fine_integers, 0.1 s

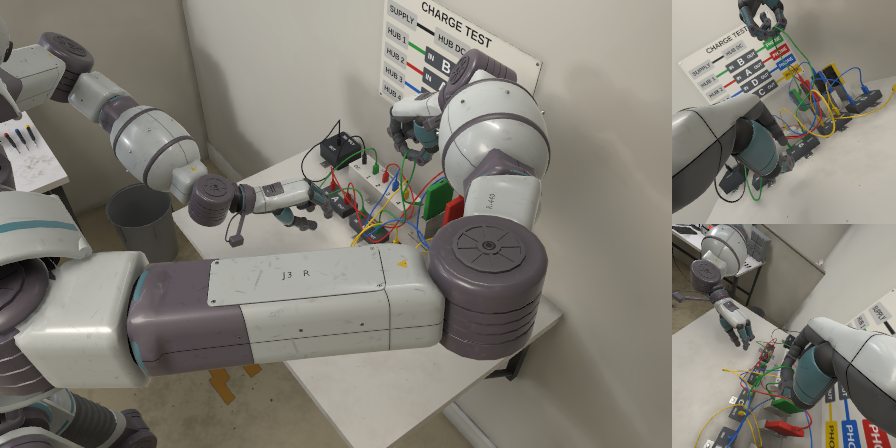R 728 -60 1110, 0 0 -100, 2 100 0, 0, tips 24 50 133, 28 65 135, 9 55 79. L 611 89 892, 55 -15 -82, -79 22 -57, 10, tips 21 -37 153, 23 -79 155, 8 -55 93. Base. Camera 73 -696 1882, 41 55 -73, 80 -60 0
72790,-5998,111028,-301,-31387,25,0,2379,5046,13336,2781,6464,13532,865,5543,7914,61126,8906,89196,-16288,21440,-6696,999,2140,-3654,15318,2349,-7906,15515,838,-5480,9316,0,0,0

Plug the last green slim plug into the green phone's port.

70970,-5755,112627,-1259,-31363,24,0,2530,5758,13004,2961,5786,13199,864,5544,7932,61102,8899,89257,-16282,21434,-6700,1012,2156,-3625,15391,2344,-7891,15518,837,-5474,9319,7,10,0
